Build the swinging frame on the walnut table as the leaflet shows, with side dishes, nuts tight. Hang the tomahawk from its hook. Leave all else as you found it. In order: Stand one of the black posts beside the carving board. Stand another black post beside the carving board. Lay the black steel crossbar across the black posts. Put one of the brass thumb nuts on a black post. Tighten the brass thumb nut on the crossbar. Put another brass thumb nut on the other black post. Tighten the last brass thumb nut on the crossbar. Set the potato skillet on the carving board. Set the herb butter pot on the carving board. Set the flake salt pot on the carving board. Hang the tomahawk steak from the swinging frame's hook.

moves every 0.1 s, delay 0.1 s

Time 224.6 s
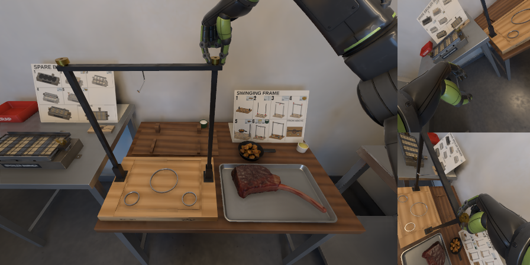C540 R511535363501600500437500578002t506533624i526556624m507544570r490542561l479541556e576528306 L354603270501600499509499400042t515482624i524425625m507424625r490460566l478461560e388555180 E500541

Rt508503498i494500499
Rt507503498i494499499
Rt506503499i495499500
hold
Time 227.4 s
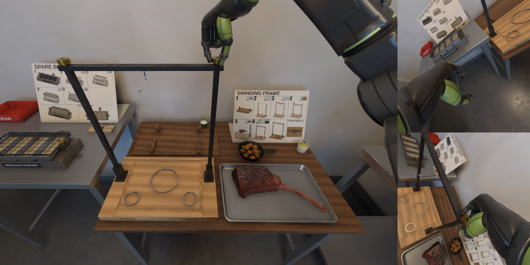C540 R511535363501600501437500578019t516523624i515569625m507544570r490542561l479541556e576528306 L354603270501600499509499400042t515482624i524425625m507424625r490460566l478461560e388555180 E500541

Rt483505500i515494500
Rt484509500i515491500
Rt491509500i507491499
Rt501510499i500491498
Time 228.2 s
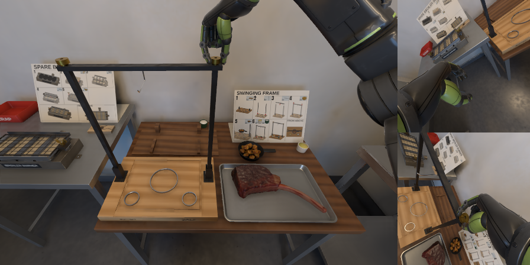C540 R511535363501600500437500578000t502535624i528555624m507544570r490542561l479541556e576528306 L354603270501600499509499400042t515482624i524425625m507424625r490460566l478461560e388555180 E500541

Rt508503499i496499498
Rt509503498i495499498
Rt510503498i494499499
Rt510504498i494498499
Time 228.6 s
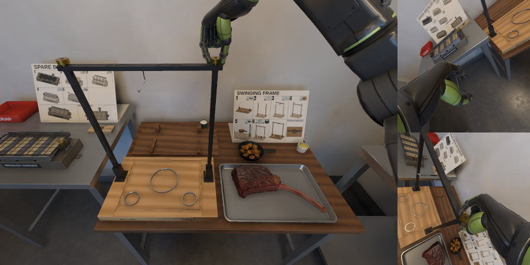C540 R511535363501600500437501578004t507532624i524558623m507544570r490542561l479541556e576528306 L354603270501600499509499400042t515482624i524425625m507424625r490460566l478461560e388555180 E500541

Rt507504498i494498499
Rt505503499i495497499
Rt504501499i497498499
Rt500488502i497510502
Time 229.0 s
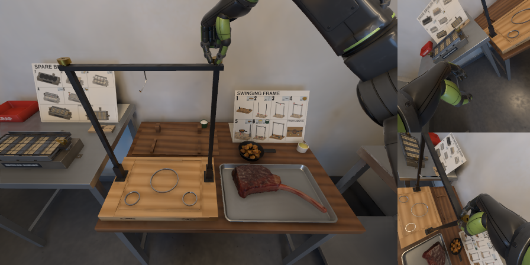C540 R510535363501600500437501577000t517536622i517557623m507544570r490542561l479541556e576528306 L355603270501600499509499400042t515482624i524425625m507424625r490460566l478461560e388555180 E500541

Rt499485502i497513502
Rt496487502i499511502
Rt491495500i506504500
Rt485502500i514497500
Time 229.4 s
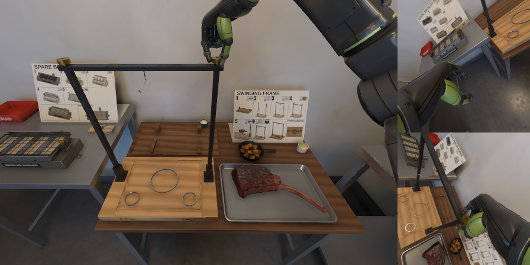C540 R511535363501600501437500578020t515522624i516570625m507544570r490542561l479541556e576528306 L354603270501600499509499400042t515482624i524425625m507424625r490460566l478461560e388555180 E500541

Rt483507500i516493500
Rt488509500i510492499
Rt497510500i503491499
Rt505511500i496490498
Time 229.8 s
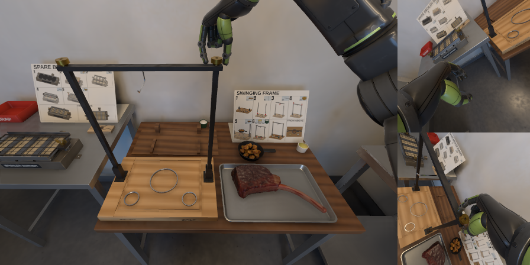C540 R511535363501600500437501578009t497529624i532562625m507544570r490542561l479541556e576528306 L354603270501600499509499400042t515482624i524425625m507424625r490460566l478461560e388555180 E500541

Rt509510499i494490498
Rt509506500
Rt507504499i497498499
Rt507503499i496499498
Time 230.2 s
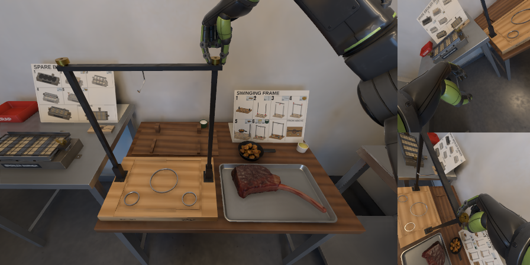C540 R511535363501600500437500578000t502534624i528554624m507544570r490542561l479541556e576528306 L354603270501600499509499400042t515482624i524425625m507424625r490460566l478461560e388555180 E500541

Rt508503499i495499499
Rt509503498i494499498
Rt510504498i494498499
Rt510505498i494498499
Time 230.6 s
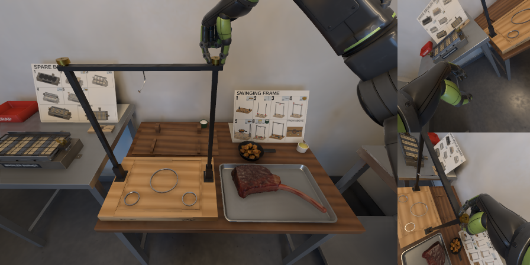C540 R511535363501600500437501578004t509532624i523558624m507544570r490542561l479541556e576528306 L354603270501600499509499400042t515482624i524425625m507424625r490460566l478461560e388555180 E500541

Rt507503498i495497499
Rt505502499i496497499
Rt500490501i496508501
Rt499486502i497512501
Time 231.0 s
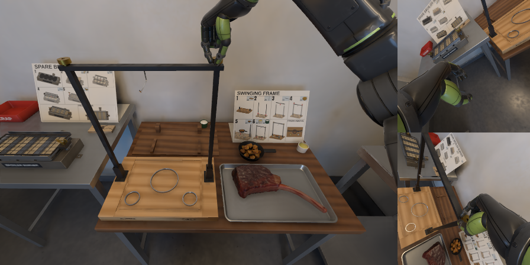C540 R510535363501600500437501577000t518536622i517557623m507544570r490542561l479541556e576528306 L355603270501600499509499400042t515482624i524425625m507424625r490460566l478461560e388555180 E500541

Rt498487502i498512501
Rt494493501i503506501
Rt487500500i511499500
Rt483506500i516493500
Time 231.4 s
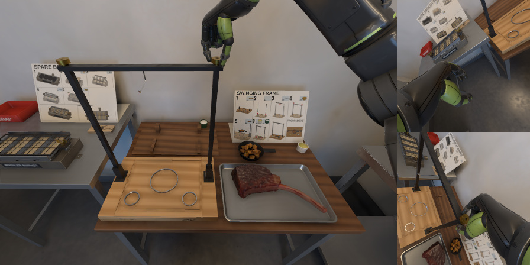C540 R511535363501600500437500578021t513522624i517570625m507544570r490542561l479541556e576528306 L354603270501600499509499400042t515482624i524425625m507424625r490460566l478461560e388555180 E500541

Rt485509500i514492500
Rt493509500i506491500
Rt502510500i498491499
Rt508511499i494489497
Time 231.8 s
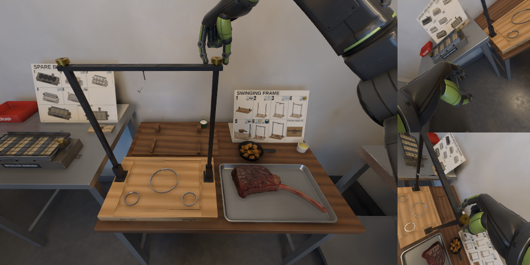C540 R511535363501600500437501578007t497531624i532560625m507544570r490542561l479541556e576528306 L354603270501600499509499400042t515482624i524425625m507424625r490460566l478461560e388555180 E500541

Rt510507500
Ri497496499
Ri497498499
Rt506503499
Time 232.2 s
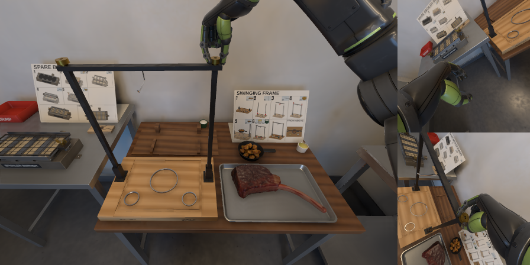C540 R511535363501600500437500578000t502534624i528554624m507544570r490542561l479541556e576528306 L354603270501600499509499400042t515482624i524425625m507424625r490460566l478461560e388555180 E500541

Rt507503499i496498499
Rt507504499i496499499
Rt507504499
Rt505504499i497499499
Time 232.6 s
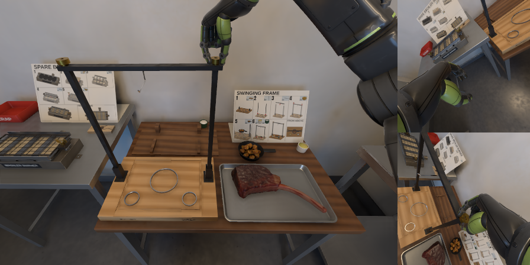C540 R511535363501600500437501578003t507533624i525556624m507544570r490542561l479541556e576528306 L354603270501600499509499400042t515482624i524425625m507424625r490460566l478461560e388555180 E500541

Rt504503499
Rt497495500i499507501
Rt495492500i501509501
Rt495491500i503510501
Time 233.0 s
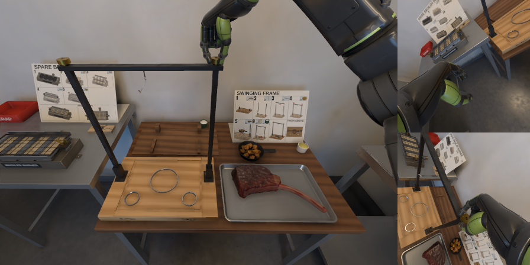C540 R511535363501600500437500578009t507529624i523561624m507544570r490542561l479541556e576528306 L354603270501600499509499400042t515482624i524425625m507424625r490460566l478461560e388555180 E500541

R503500501t496495500i504506501
Rt494500500i505501500
Rt492504500i506496500
Rt492506500i506495500
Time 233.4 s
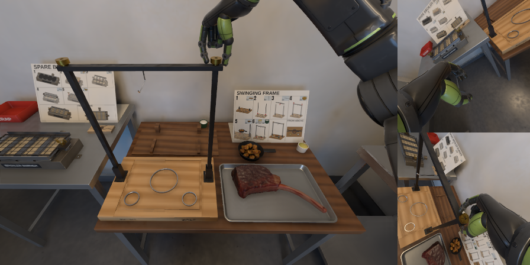C541 R511536364501600500437500578014t500526624i529566625m507544570r490542561l479541556e576528306 L354603270501600499509499400042t515482624i524425625m507424625r490460566l478461560e388555180 E500541

Rt496506500i503494500
Rt502507500i499493499
R501499499t508509499i495491498
Rt509510499i494490498
